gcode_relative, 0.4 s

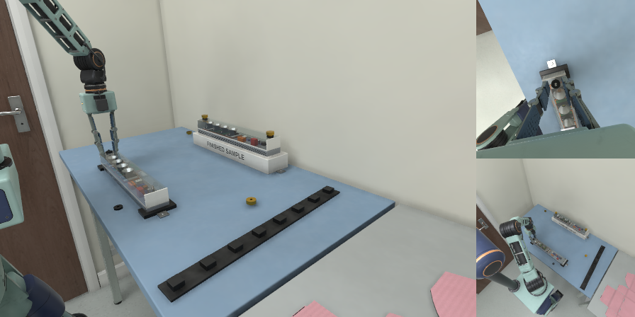R 349 371 77, 0 0 -100, 100 -2 0, 32. Base. Camera 135 -650 355, 56 75 -34, 79 -61 -4

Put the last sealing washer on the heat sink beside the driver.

G91 G1 X0.0 Y-1.1 Z13.0
